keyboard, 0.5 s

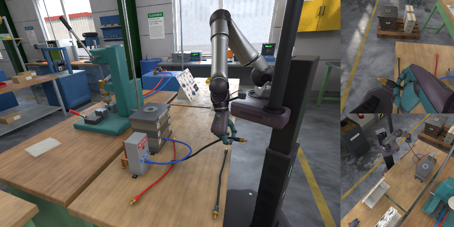R 238 438 639, 53 84 7, -60 43 -68, 0, tips 18 34 106, 19 54 108, 6 45 63, -10 43 56, -22 42 51. Base. Camera 664, -3 42 91, 100 6 0

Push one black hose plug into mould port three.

> a18 r101 w23 i5 e17 l10 thumb 1 1 -1
